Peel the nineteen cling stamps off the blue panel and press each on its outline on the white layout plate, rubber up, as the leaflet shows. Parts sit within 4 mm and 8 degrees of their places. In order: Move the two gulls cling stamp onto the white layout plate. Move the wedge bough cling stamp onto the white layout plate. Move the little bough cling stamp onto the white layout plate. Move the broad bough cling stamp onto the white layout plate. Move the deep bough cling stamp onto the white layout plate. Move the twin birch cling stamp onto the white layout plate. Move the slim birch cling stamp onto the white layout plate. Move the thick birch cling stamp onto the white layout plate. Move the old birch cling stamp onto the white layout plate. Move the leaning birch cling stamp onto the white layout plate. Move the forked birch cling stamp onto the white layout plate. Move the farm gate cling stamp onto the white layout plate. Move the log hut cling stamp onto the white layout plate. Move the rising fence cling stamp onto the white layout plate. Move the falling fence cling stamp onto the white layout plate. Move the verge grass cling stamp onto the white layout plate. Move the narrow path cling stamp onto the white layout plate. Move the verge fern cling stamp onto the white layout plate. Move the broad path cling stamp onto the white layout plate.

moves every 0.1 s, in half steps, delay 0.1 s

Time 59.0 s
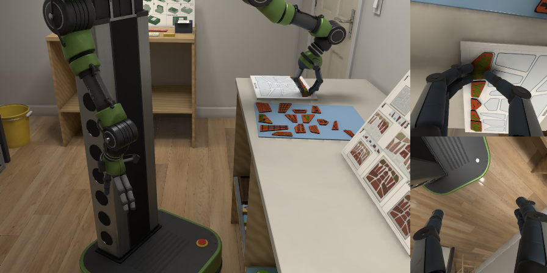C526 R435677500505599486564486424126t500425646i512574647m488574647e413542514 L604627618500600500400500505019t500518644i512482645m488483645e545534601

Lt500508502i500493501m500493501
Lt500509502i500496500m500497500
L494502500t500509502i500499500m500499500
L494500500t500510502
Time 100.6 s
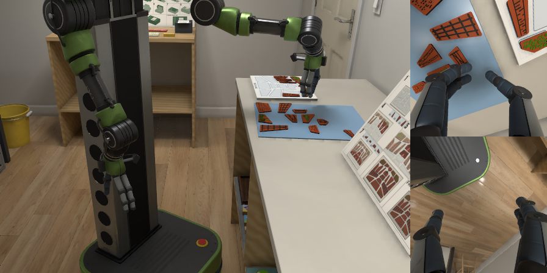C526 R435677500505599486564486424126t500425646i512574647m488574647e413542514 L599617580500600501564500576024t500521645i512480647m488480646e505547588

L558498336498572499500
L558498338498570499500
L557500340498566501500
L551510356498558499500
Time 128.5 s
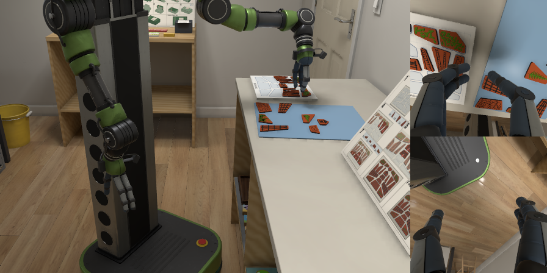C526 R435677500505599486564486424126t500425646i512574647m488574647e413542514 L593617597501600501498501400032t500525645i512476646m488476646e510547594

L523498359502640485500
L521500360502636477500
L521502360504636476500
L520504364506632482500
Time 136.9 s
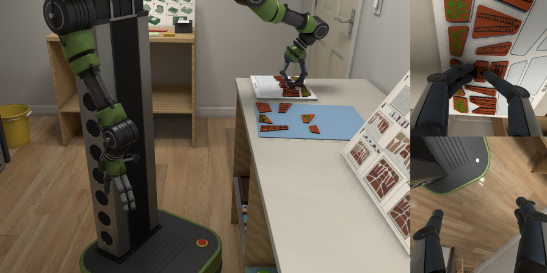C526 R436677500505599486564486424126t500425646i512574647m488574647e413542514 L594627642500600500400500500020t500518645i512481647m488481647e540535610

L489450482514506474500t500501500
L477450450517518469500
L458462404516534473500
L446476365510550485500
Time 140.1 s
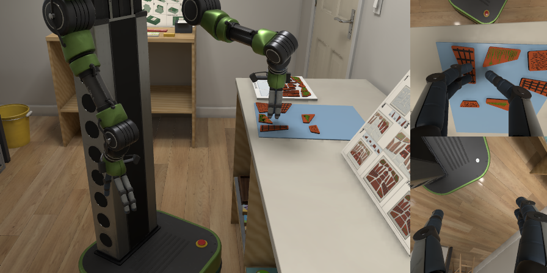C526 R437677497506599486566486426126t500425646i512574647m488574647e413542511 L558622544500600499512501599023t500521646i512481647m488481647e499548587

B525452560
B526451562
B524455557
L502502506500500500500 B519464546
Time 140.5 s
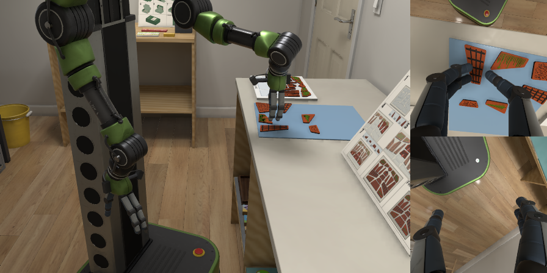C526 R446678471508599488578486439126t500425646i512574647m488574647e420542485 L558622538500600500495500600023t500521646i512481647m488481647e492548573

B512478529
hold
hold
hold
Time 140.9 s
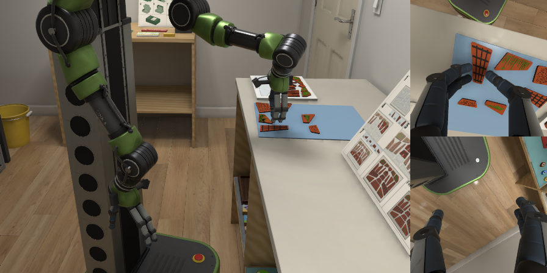C526 R452678462509599489582487445126t500425646i512574647m488574647e426542469 L559622537500600500487500599023t500521646i512481647m488481647e489548565

hold
hold
hold
hold
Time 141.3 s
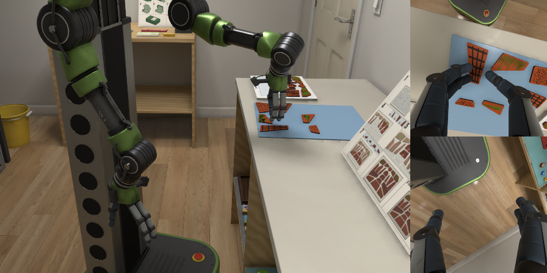C526 R452677463509599488582486444126t500425646i512574647m488574647e426542471 L558622538500600500488500599023t500521646i512481647m488481647e489548566

hold
hold
hold
hold
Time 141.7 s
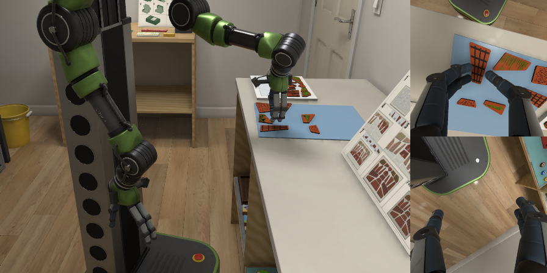C526 R452677463509599488582486444126t500425646i512574647m488574647e426542470 L559622538500600500488500599023t500521646i512481647m488481647e489548565

hold
L498510498t500501500i500498500m500498500
L496522496500502500500t500508500i500492500m500492500
L496530496i500492500m500492500
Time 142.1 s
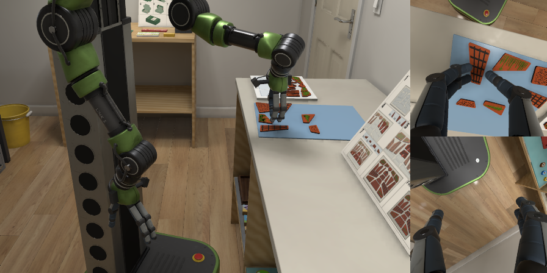C526 R452677463509599488582486444126t500425646i512574647m488574647e426542470 L558623538500600500488500599028t500523646i512478647m488478647e490548565

L496532498
L498528500500502500500
L498524500
hold
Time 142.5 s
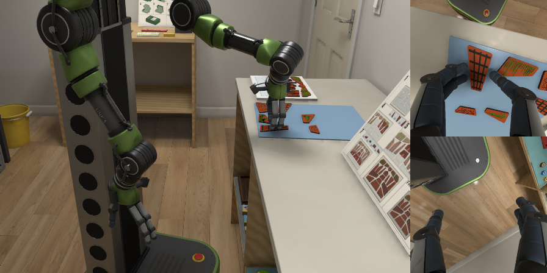C526 R452677463509599488582486444126t500425646i512574647m488574647e426542470 L558628537500600500489500599039t500528646i512473647m488473647e490548565

hold
hold
L500500500
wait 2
Lt500494500i500505500m500505500
hold
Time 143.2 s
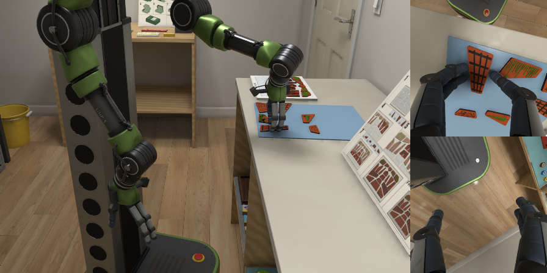C526 R452677463509599488582486444126t500425646i512574647m488574647e426542470 L558629537500600500489500599039t500528646i512473647m488473647e491548564

Lt500494500i500505500m500505500
Lt500497500i500502500m500505500
Lt500500499i500500499m500505500
Lm500505500
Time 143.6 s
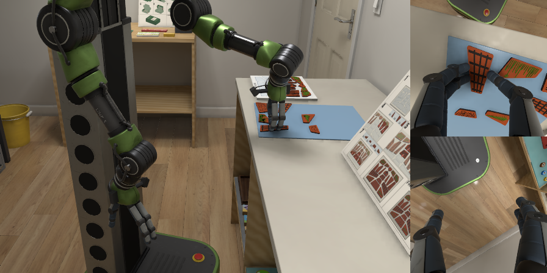C526 R452677463509599488582486444126t500425646i512574647m488574647e426542470 L558629537500600500489500599029t500524646i512476647m488479647e491548564

Lt500495499i500504499m500502499
Lt500492498i500506499m500504498
hold
hold
L498500502t500496499
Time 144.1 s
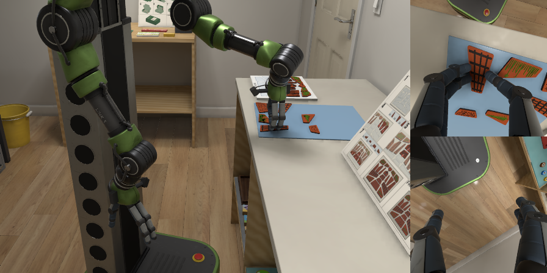C526 R452677463509599488582486444126t500425646i512574647m488574647e426542470 L558629537500600500489500599022t500519644i512479646m488482646e491547564

L498498500i500504499m500503499
L498496500t500495499i500505499m500504499
L498494500t500494498i500505499
L500486502t500493498i500506499m500505499
L500470502500498500500t500492497i500507498m500506498
L500454512498486494500
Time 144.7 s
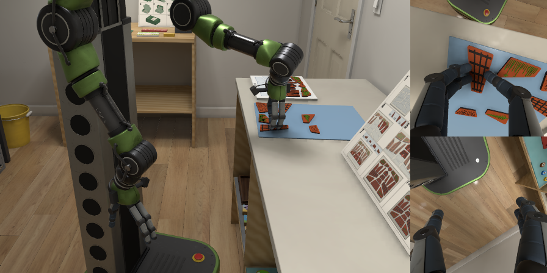C526 R452677463509599488582486444126t500425646i512574647m488574647e426542470 L558628537500600500489500599021t500518644i512479646m488482646e491548565

L501438530494466486500t500491497i500508498m500507498
L501444556488438476500t500490496i500509497
L505462578481412464500
L506482594477392464500
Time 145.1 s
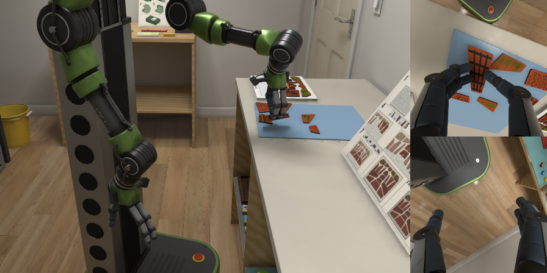C526 R452677463509599488582486444126t500425646i512574647m488574647e426542470 L558619541507600497473504596021t500518644i512479646m488482646e486548568

L508492604477380470500
L512496608476372482500
L514498608474370490500
L514498610474370496500
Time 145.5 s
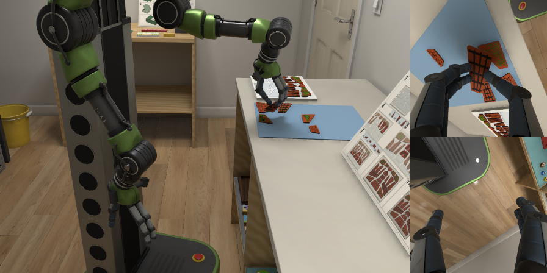C526 R452677463509599488582486444126t500425646i512574647m488574647e426542470 L560617558528596496421525556021t500518644i512479646m488481646e476547570

L514498610474370496500
L514498612472370498500
L514500614472370498500
L516500616472370500500
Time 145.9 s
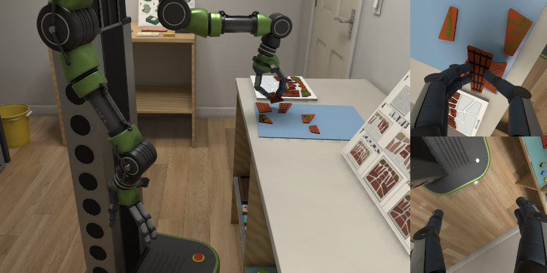C526 R452677463509599488582486444126t500425646i512574647m488574647e426542470 L563617577531595504407531481021t500518644i512479646m488481646e478547566

L516502618472370504500
L518502618472372510500
L518502618472372516500
L518500620472372522500
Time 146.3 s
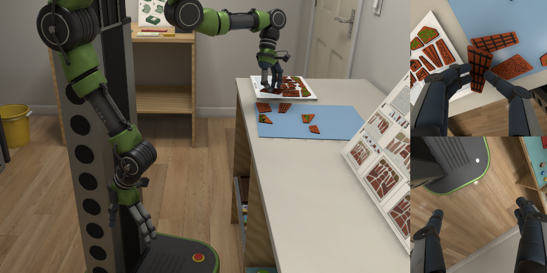C526 R452677463509599488582486444126t500425646i512574647m488574647e426542470 L566617600522597509456518412021t500518644i512479646m488481646e489548569

L518498620472372526500
L516498622476372524500
L516498624482372516500
L516498628490370510500
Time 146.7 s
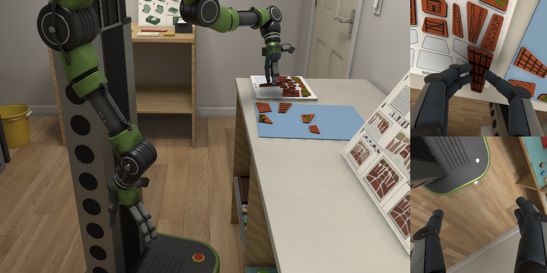C526 R452677463509599488582486444126t500425646i512574647m488574647e426542470 L569617618505600503520502402021t500518644i512479646m488481646e499546578

L514498630496368504500
L514498632500366502500
L516498632502368500500
L516500626502376498500
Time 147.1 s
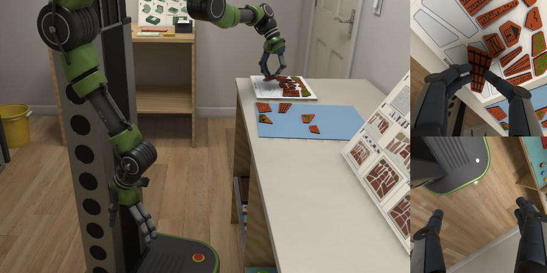C526 R452677463509599488582486444126t500425646i512574647m488574647e426542470 L572618641499600499583500444021t500518644i512479646m488481646e503544586

L516504614504388498500
L512514590504412500500
L507522562504438500500
L503524534504466500500
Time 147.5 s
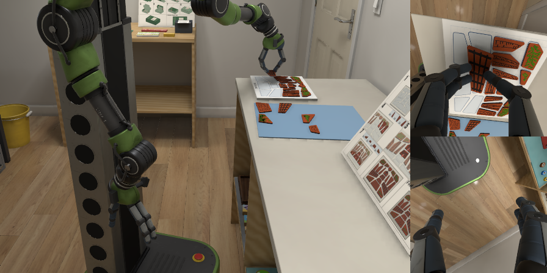C526 R452677463509599488582486444126t500425646i512574647m488574647e426542470 L574619661500600498600500509021t500518644i512479646m488481646e506542593

L502514514504484500500
L500506502
hold
hold
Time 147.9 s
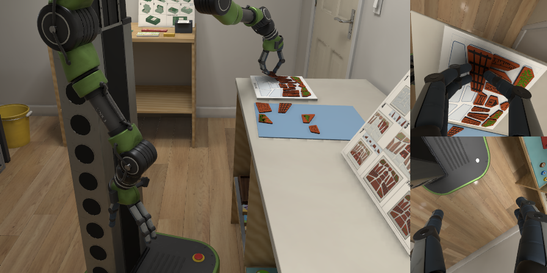C526 R452677463509599488582486444126t500425646i512574647m488574647e426542470 L575622666500600500597500525021t500518644i512479646m488481646e508541596

hold
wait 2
L498496496
L498496494
hold
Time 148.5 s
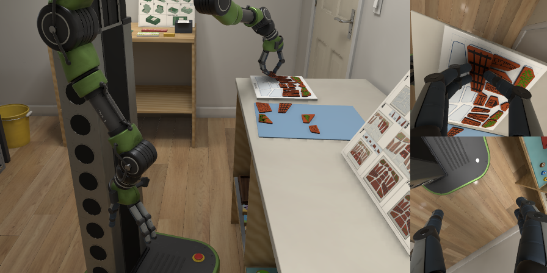C526 R452677463509599488582486444126t500425646i512574647m488574647e426542470 L575622666500600500597500525021t500518644i512479646m488481646e508541595

hold
hold
L500510498t500492497i500508497
L502522500t500493498i500506498m500506498
L502528500t500495498m500505498
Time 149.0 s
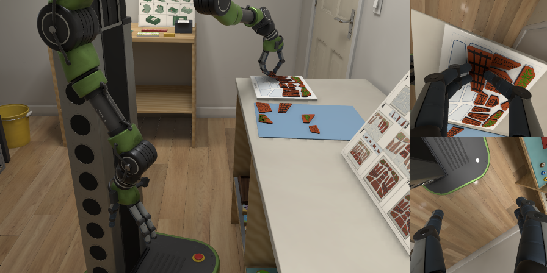C526 R452677463509599488582486444126t500425646i512574647m488574647e426542470 L575622665500600500597500525021t500518644i512479646m488481646e508541595

L500526500t500496499i500505499m500504499
L500518500i500504499m500503499
L498512498t500497499
L498506498i500503499
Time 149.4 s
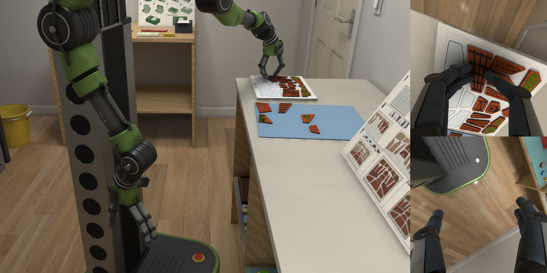C526 R452677463509599488582486444126t500425646i512574647m488574647e426542470 L575627665500600500597500525021t500518644i512479646m488482646e509540597

Lm500502499
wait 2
L498504498t500498500i500502500m500501500
L498502498t500501500i500500501m500499500
L498500498t500505501i500498501m500496501
L498496498t500506501i500497501m500495501
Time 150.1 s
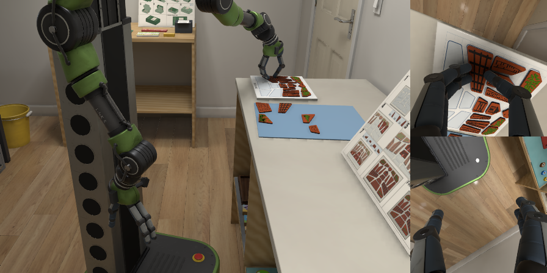C526 R452677463509599488582486444126t500425646i512574647m488574647e426542470 L575627665500600500597500525021t500518644i512479646m488481646e510540597

L498488498t500506501
L500474496t500507501i500497500
L500454484500502500500t500506501i500499500
L499442464500506500500t500502501
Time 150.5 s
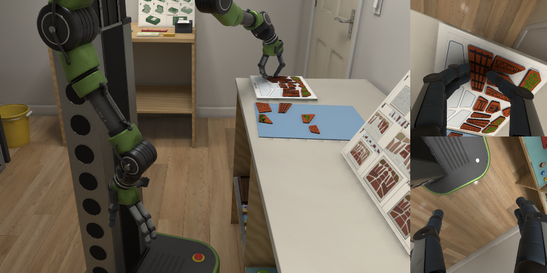C526 R452677463509599488582486444126t500425646i512574647m488574647e426542470 L575626665500600500597500525030t500524645i512476647m488477647e509540596

L497450422500510500500t500499500
L498468384500516500500
L497488352500520500500
L497496340500524500500
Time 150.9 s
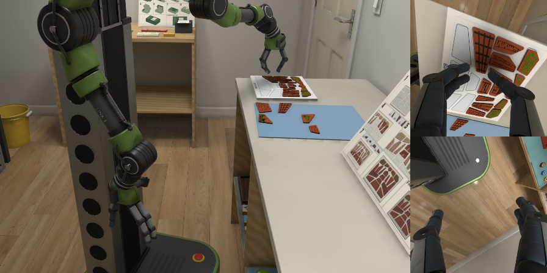C526 R452677463509599488582486444126t500425646i512574647m488574647e426542470 L575618655500600500598500520032t500525646i512476647m488477647e503544587

L497498336498526500500
L497498336498528500500
L497500336498532500500
L497500336498534500500
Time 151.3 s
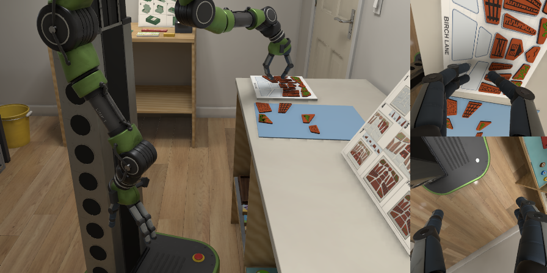C526 R452677463509599488582486444126t500425646i512574647m488574647e426542470 L575617627500600501600500505032t500525645i512476647m488477647e492547572

L497500338498538500500
L497502342498538500500
L498512360498536498500
L498524386498530498500
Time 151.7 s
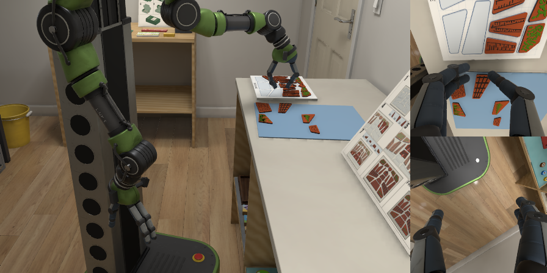C526 R452677463509599488582486444126t500425646i512574647m488574647e426542470 L575617599499600501599501483032t500525645i512476647m488477647e481547564

L499536426498520500500
L499538460
L500528486498504500500
hold
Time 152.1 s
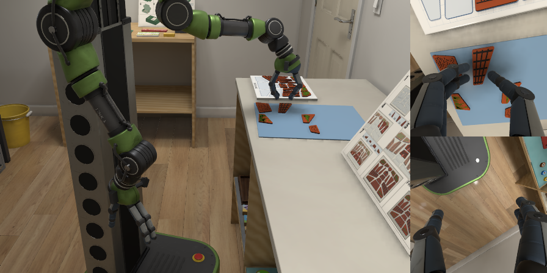C526 R452677463509599488582486444126t500425646i512574647m488574647e426542470 L574622584500600500595501470032t500525645i512476647m488477647e478547564

hold
L500500500
hold
hold
hold
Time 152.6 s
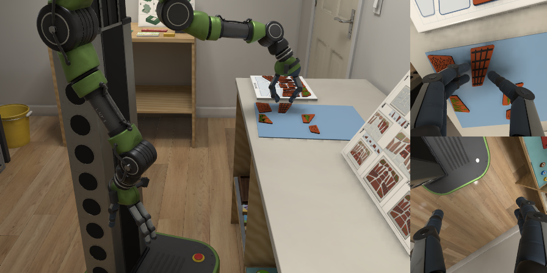C526 R452677463509599488582486444126t500425646i512574647m488574647e426542470 L575624583500600500595500469032t500525645i512476647m488477647e478547564

hold
L500500500
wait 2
L500514502t500504500i500496500m500495500
L502526502
L502532502
L502526502m500499500
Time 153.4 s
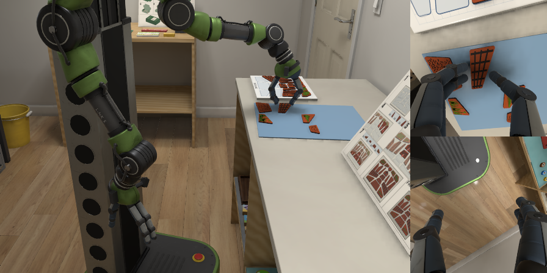C526 R452677463509599488582486444126t500425646i512574647m488574647e426542470 L575627584500600500595500469038t500528645i512473647m488473647e479547565

hold
L500506500
hold
hold
Lt500495500i500505500m500505500
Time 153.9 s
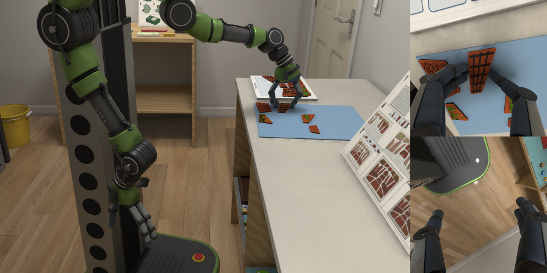C526 R452677463509599488582486444126t500425646i512574647m488574647e426542470 L575630584500600500595500469040t500529645i512472647m488472647e480547565

hold
Lt500495500i500505500m500505500
Lt500495500i500501500m500505500
Lt500495500m500505500
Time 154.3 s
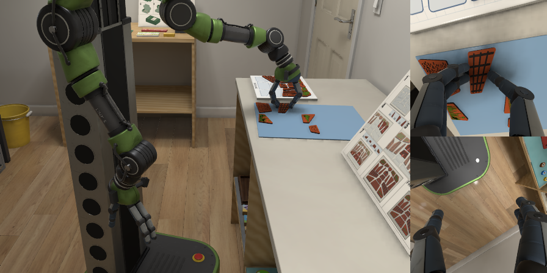C526 R452677463509599488582486444126t500425646i512574647m488574647e426542470 L575629584500600500595500469030t500524646i512476647m488478647e480547565

Lt500499500i500502500m500501500
Lt500495498i500506498m500504498
hold
Lt500494498i500506498m500505498
L500500500i500505499m500504499
L500500500t500496499
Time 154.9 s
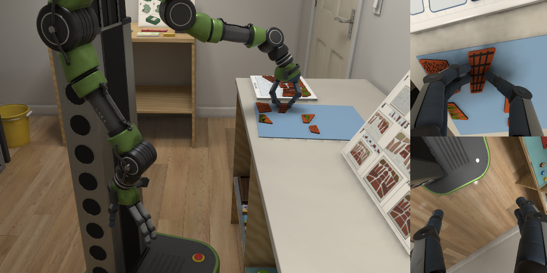C526 R452677463509599488582486444126t500425646i512574647m488574647e426542470 L575629584500600500595500469022t500519644i512479646m488481645e480547565

L500498500t500496499i500505499m500504499
Lt500495499i500505499
L500496500t500494498i500506499m500505499
L500488500
L500476500500502500500t500493497i500507498m500506498
L498460504500514500500t500492497i500508498m500507498
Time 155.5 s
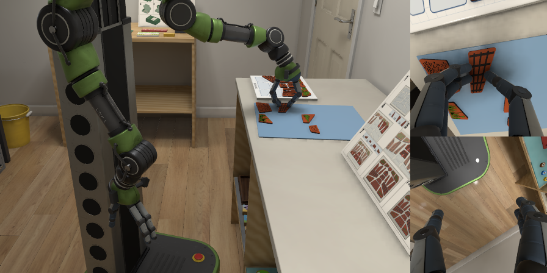C526 R452677463509599488582486444126t500425646i512574647m488574647e426542470 L576628584500600500595500469021t500519644i512479646m488481646e480547565

L498444512500532500500t500491497
L498444524500560500500m500508498
L499458538500590500500
L499476546500612500500
